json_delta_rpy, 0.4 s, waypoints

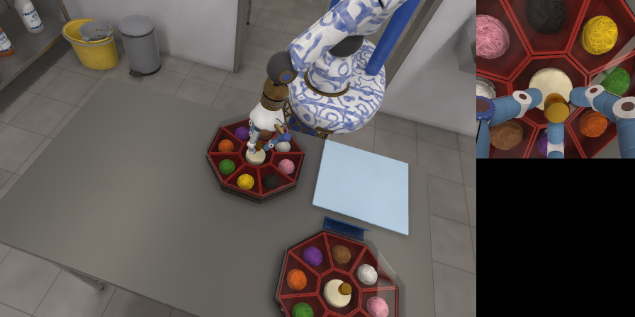R 416 -152 75, 17 -6 -98, 20 -98 9, 32, tips 0 -24 145, 21 12 146, -21 12 146. Base. Camera 937 -99 757, -55 -11 -83, -30 95 7

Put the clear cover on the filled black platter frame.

{"arm": {"position": {"x": 0.1, "y": 0.0, "z": 13.2}, "grip": 0.42, "thumb": {"thumb_x": 0.0, "thumb_y": -18.9, "thumb_z": 1.3}, "index": {"index_x": 11.3, "index_y": 6.7, "index_z": 1.1}, "middle": {"middle_x": -15.4, "middle_y": 8.8, "middle_z": 1.2}}}
